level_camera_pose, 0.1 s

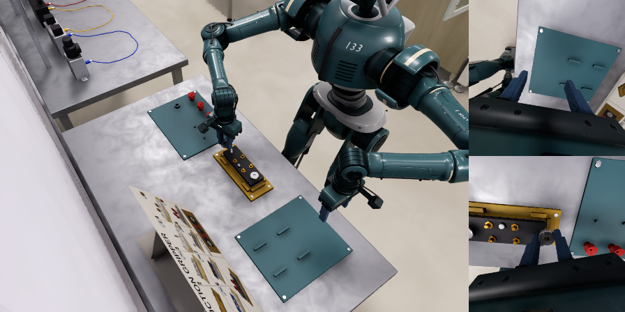R -31 951 816, 1 100 0, -80 0 61, 27. L 273 868 502, 0 100 0, -82 0 -57, 69. Base. Camera 1035, 0 78 62, 100 0 0
R492738454501600500420500561027 L568717376500600500418500443069 B500500500

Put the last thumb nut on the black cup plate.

R496738450501600500417500556015
